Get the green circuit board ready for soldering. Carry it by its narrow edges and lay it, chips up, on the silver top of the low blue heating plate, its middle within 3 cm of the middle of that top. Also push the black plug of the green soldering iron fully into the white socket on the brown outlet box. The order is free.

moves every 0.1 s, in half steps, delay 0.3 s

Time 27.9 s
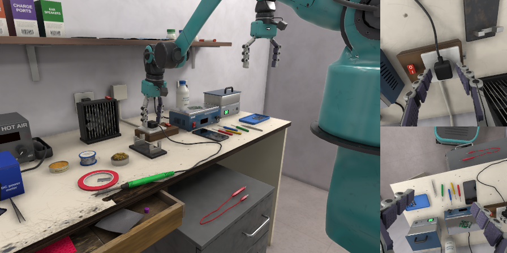C518 R568521490500600500406500465116e624413412 L464572484489599512429500429056e523457403

L525400465501500502500
L534414453
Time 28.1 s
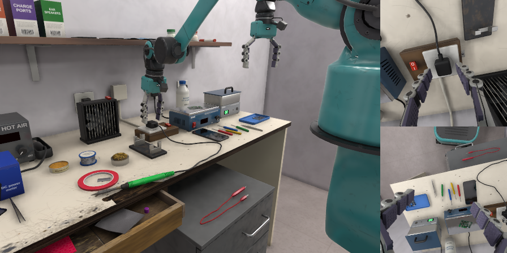C518 R568521490500600500406500465116e624413412 L464567484489599512429500429056e524455402

L539434447
L536450452
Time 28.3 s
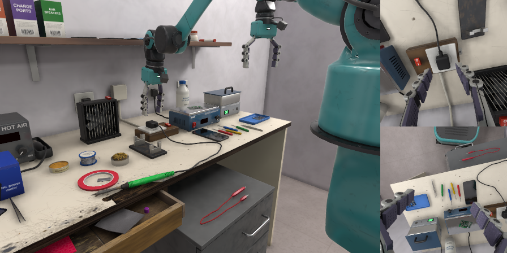C518 R568521490500600500406500465116e624413412 L465558483489599512429500429056e525449400

L524468468
L514484483
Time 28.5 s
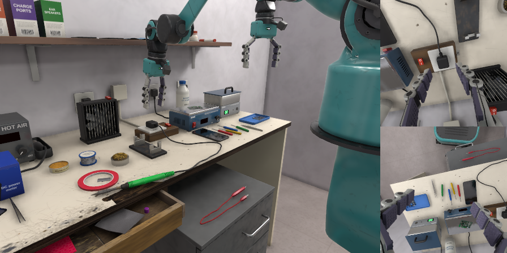C518 R568521489500600500406500465116e624413412 L468551479488599512429500429056e528442397

hold
hold
